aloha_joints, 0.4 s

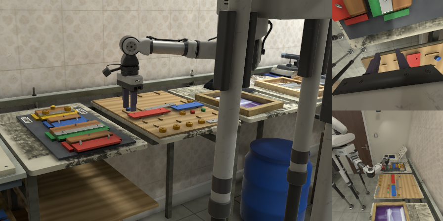R joints 45 82 -90 116 83 -94 -20, 671 99 93, 0 0 -100, 100 0 0, 43. Torso joints 667. Base. Camera -467 753 478, 78 -56 -29, -58 -82 3
[0.790, 1.432, -1.565, 2.020, 1.448, -1.632, -0.349, 0.39, 0.667, 0.000, 0.000, 0.000]

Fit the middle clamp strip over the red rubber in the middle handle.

[0.917, 1.451, -1.555, 1.870, 1.457, -1.619, -0.624, 0.39, 0.665, 0.000, 0.000, 0.000]
